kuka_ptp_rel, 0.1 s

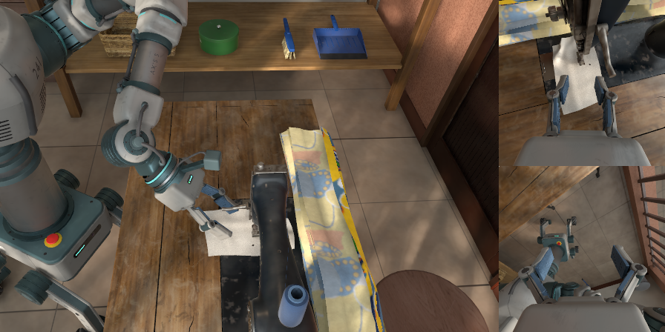R joints 164 55 -101 99 -55 115 -130, 446 -302 1017, 0 0 -100, 0 -100 0, 96. L joints 147 2 -121 99 75 -69 112, 634 -20 802, 69 15 -70, 22 -98 1, 46. Torso joints 95. Camera 813 -374 1401, -24 61 -75, 91 41 4

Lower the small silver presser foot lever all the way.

R: PTP_REL {A1 0.02, A2 -0.07, A3 0.01, A4 -0.11, A5 0.00, A6 0.04, A7 -0.03}
L: PTP_REL {A1 0.82, A2 -1.86, A3 1.38, A4 -3.35, A5 3.12, A6 -2.84, A7 -0.43}
L: GRIP(32.5)
